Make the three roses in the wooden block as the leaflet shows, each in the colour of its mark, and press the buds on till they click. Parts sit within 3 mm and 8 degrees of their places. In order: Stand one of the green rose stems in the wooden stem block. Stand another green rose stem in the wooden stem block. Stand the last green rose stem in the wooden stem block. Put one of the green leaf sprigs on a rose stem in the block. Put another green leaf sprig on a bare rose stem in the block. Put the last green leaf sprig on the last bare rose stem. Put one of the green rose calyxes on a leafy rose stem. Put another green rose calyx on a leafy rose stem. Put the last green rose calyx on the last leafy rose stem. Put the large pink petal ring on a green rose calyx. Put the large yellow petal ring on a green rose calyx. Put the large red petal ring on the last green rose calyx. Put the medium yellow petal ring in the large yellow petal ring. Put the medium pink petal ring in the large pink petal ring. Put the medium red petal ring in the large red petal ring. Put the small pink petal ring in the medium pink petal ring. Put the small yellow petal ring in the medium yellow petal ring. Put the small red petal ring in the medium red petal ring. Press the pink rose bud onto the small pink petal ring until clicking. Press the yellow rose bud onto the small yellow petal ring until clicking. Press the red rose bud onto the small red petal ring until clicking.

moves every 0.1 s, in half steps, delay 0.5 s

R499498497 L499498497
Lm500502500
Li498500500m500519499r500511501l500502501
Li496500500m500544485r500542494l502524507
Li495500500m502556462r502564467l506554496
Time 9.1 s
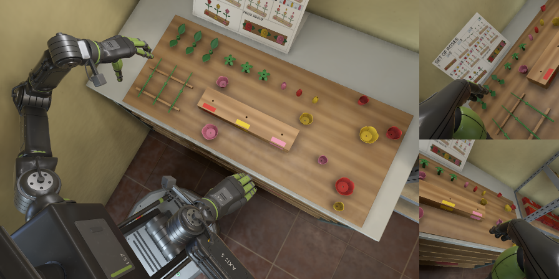C575 R485701258500600500578500562096t515488623i521606624m504606625r487607622l472604602e511661180 L416693352500600500421500438096t515512623i521394624m504394625r487393622l472396602e337690329

Lm502542456r503552448l507562468
Li498500500m502519468r502524454l504539454
Lr501504475l502512462
Lm500501493
Lm500500495r500500498
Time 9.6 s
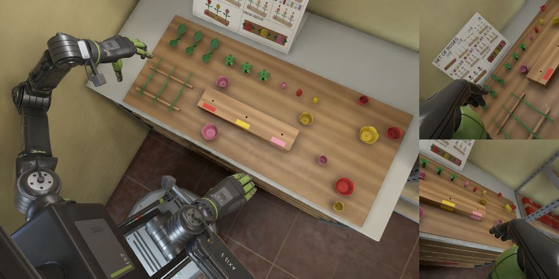C575 R485701258500600500578500562096t515488623i521606624m504606625r487607622l472604602e511661180 L416693352500600500421500438081t515512623i518394624m504438610r488436615l474421609e337690329

Rm500498500 Lr500500498l500500498
Ri498500500m500481499r500489501l500498501
Ri496500500m500456485r500458494l502476507
Ri495500500m502444462r502436467l506446496
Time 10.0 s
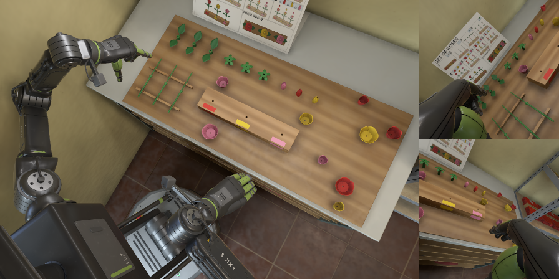C575 R485701258500600500578500562096t515488623i521606624m504606625r487607622l472604602e511661180 L416693352500600500421500438072t515512623i516395624m506456577r490460568l479461561e337690329

Rm502457456r503448447l507438468
Ri498500500m502481468r502475456l504461454
Rl502488462
Rm500499494
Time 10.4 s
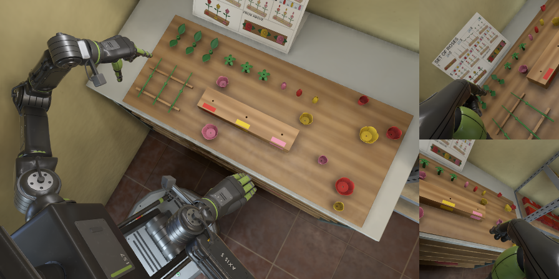C575 R485701258500600500578500562087t515488623i518605624m504574618r487579621l473590608e511661180 L416693352500600500421500438072t515512623i516395624m506456574r490460566l478461560e337690329

Rm500500495r500501495l501500494
Rr500500498l500500498 B503497504
Rr500500498 B512491516
Rr500500498 B523483532
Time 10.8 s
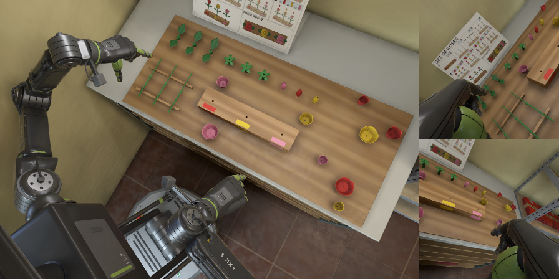C575 R485701258500600500578500562072t515488623i516605624m506544579r490539571l478539565e511661180 L416693352500600500421500438072t515512623i516395624m506456574r490460566l478461560e337690329

Rr500500498 B534476545
B542470555
Rr500501499 B547467561
R502500501 B549467564
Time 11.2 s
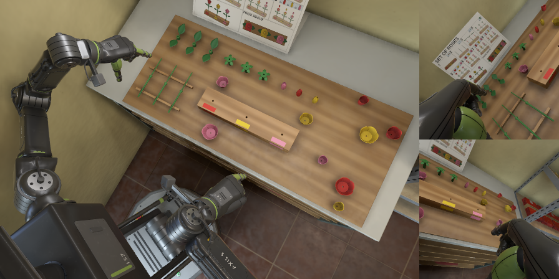C575 R486700261500600500576500565072t515488623i516605624m506544574r490539568l478539560e514661183 L414693352501600500423501436072t515512623i516395624m506456574r490460566l478461560e337690328

L497498501 B547468562
B541471555
B533477545
B523484531
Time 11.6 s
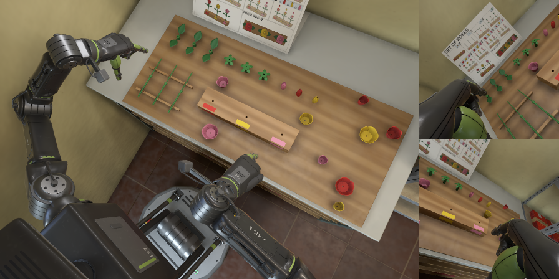C575 R499701276500600500566500575072t515488623i516605624m506544574r490540566l478539560e538661204 L414693356500600500434500425072t515512623i516395624m506456574r490460566l478461560e340690319

B512491516
hold
hold
hold
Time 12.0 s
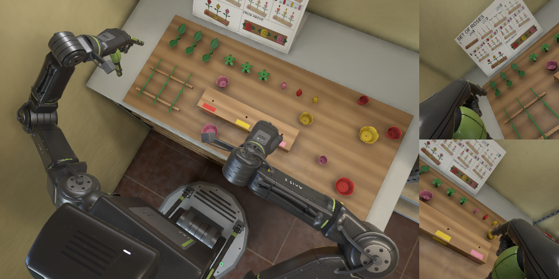C575 R509701297500600499551501586072t515488623i516605624m506544574r490540566l478539560e559661232 L411693360500600500449500414072t515512623i516395624m506456574r490460566l478461560e344690311

hold
hold
hold
hold
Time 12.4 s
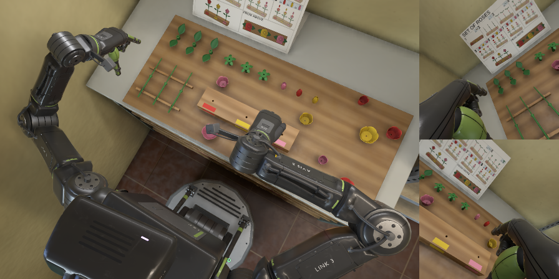C575 R508701298500600500549500587072t515488623i516605624m506544574r490540566l478539560e562660237 L409692360500600500450500413072t515512623i516395624m506456574r490460566l478461560e344690309

hold
hold
hold
hold
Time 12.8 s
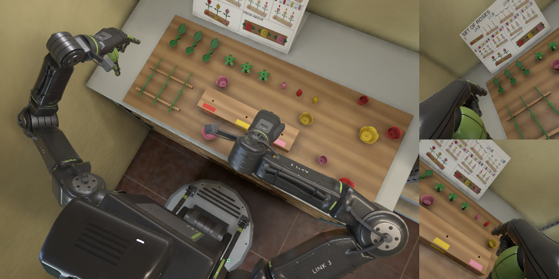C575 R509701299500600499549501587072t515488623i516605624m506544574r490540566l478539560e562661237 L410693361500600500450500413072t515512623i516395624m506456574r490460566l478461560e345690310

L505500498498500499500
L510506496494498498500
L516510494491496496500e508498508
L520514493488494497500e506498507
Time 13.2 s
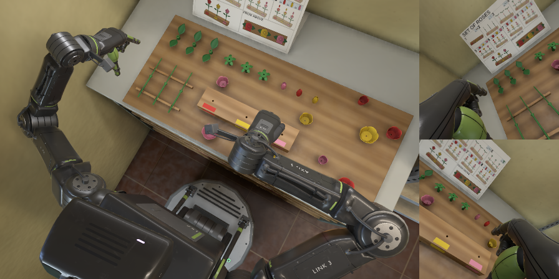C575 R508701299500600500549500587072t515488623i516605624m506544574r490540566l478539560e562661237 L409693361500600500450500413072t515512623i516395624m506456574r490460566l478461560e345690310

L525520491486492496500e514496512
L532524490482490497500e514502512
L535526489478488495500e519500517
L538528488477488497500e519498517
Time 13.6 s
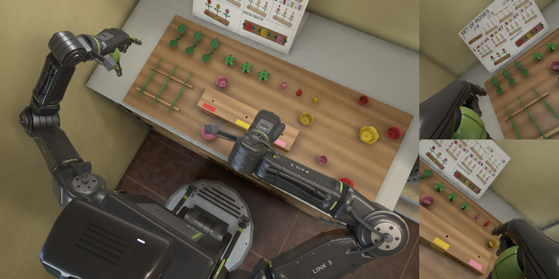C575 R509701299500600500549500587072t515488623i516605624m506544574r490540566l478539560e562661237 L412694360502600496451497413072t515512623i516395624m506456574r490460566l478461560e346691310

L541532485476486501500e524496521
L542532483473482502500e526492522
L543534481473480502500e529488523
L540534482475478507500e529486523
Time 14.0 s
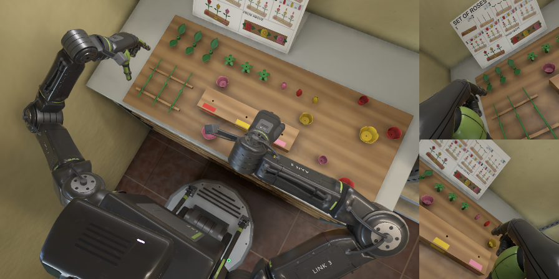C575 R509701299500600500549500587072t515488623i516605624m506544574r490540566l478539560e562661237 L418700358506598482458486410072t515512623i516395624m506456574r490460566l478461560e349690313

L538534481476476510500e531484524
L534534482478474512500e532482522
L529534482480472516500e534476523
L524530484483470519500e534470523
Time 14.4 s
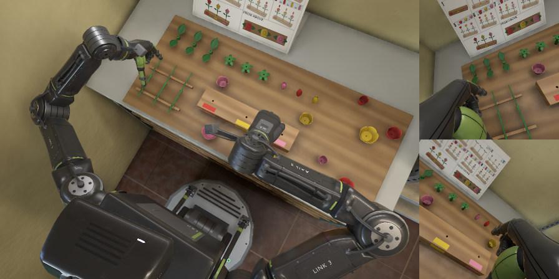C575 R509701299500600500549500587072t515488623i516605624m506544574r490540566l478539560e562661237 L428709354508592461472465411072t515512623i516395624m506456574r490460566l478461560e355688318

L516528487484468522500e535472521
L509526493490466524500e535470519
L502524496494466526500e530462517
L493522501497466527500e531462515
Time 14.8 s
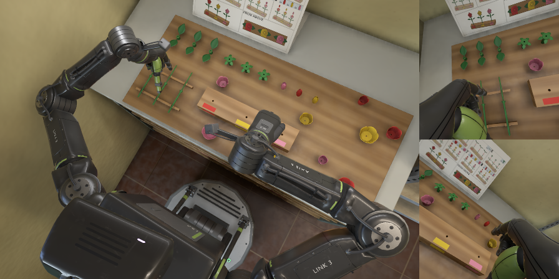C575 R509701299500600500549500587072t515488623i516605624m506544574r490540566l478539560e562660237 L435716350508586449492450414072t515512623i516395624m506456574r490460566l478461560e362684323

L487516505502464527500e527462513
Re500502500 L484512508504464526500e527460509
L476510512506466526500e525464508
L474502515509468525500e524460506
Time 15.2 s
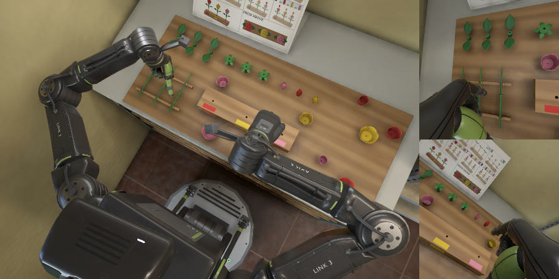C575 R509701299500600500549500587072t515488623i516605624m506544574r490540566l478539560e562661237 L437722349507582443523443421072t515512623i516395624m506456574r490460566l478461560e369677327

L472500516510468524500e518466503
L470498516510470522500e517470501
L472492516512474518500e515466500
L473492513511478515500e511478500
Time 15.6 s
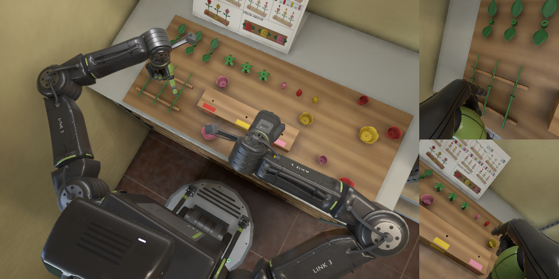C575 R509701299500600500549500587072t515488623i516605624m506544574r490540566l478539560e562660237 L432726352505585447558455432072t515512623i516395624m506456574r490460566l478461560e374669329

L476490512509482515500e511480500
L481494509508486512500e511484500
L487494505508490508500e506490500
L493494501505494504500e504492500
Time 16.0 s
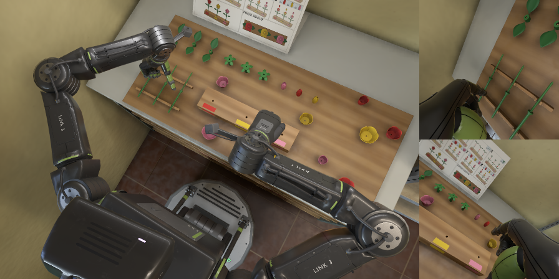C575 R509701299500600499549500587072t515488623i516605624m506544574r490540566l478539560e562661237 L427726355503589454576468443072t515512623i516395624m506456574r490460566l478461560e377661329

L496496498
hold
hold
hold
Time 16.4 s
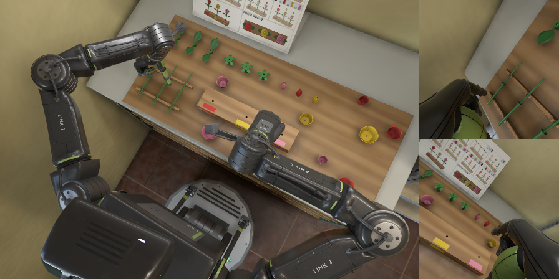C575 R509701299500600500549500587072t515488623i516605624m506544574r490540566l478539560e562661237 L422725358500592460584478451072t515512623i516395624m506456574r490460566l478461560e378657329

hold
hold
L502496496
L502494496
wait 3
R513496490501498503500 L499510497t500491501i499509501
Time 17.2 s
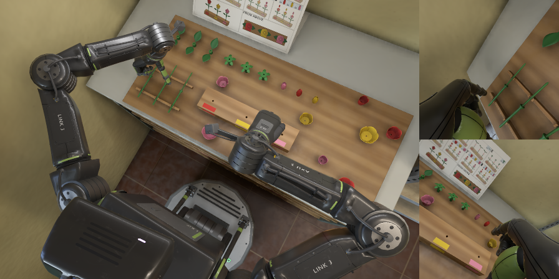C575 R509701299500600500549500587072t515488623i516605624m506544574r490540566l478539560e562661237 L422725358500592461585479451072t515512623i516395624m506456574r490460566l478461560e379657329

R529492482503496508500 L499528497t500488501i500511501
R554486469509492515500 L500548496t500487501i500513501
R575480455511488520500 L500560496t500488500i500513500
R587478447512486522500 L502552494500498500500t500487500i500514500
R589476448514484523500 L502534496t500487500i500512500
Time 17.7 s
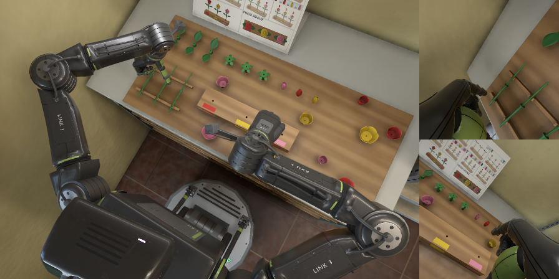C575 R510701298499600500549501587072t515488623i516605624m506544574r490540566l478539560e563661235 L422726358500592461585479451069t515511623i515397624m506456574r490460566l478461560e379657329

R589476448514484523500 L499514497t500488500i500513500
R589476448512486524500 L498502499t500489500i500512500
R588478450512486524500 Lt500491500i500512500
R588478450514486523500 Lt500491500i500510500
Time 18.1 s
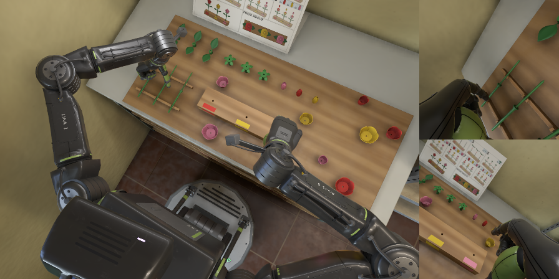C575 R524697290486599506542500591072t515488623i516605624m506544574r490540566l478539560e572667208 L422737358500592460585479452043t515494624i515415625m506456574r490460566l478461560e380663330

R587478452514486523500 Lt500491500i500505500
R579480455513486521500 Lt500501500i500501500
R555484467509488515500 Lt501493498i501510498m500500499r500499499l501500499
R533490479505492509500 Lt500496500i500502500m500500501r500499500l501500500
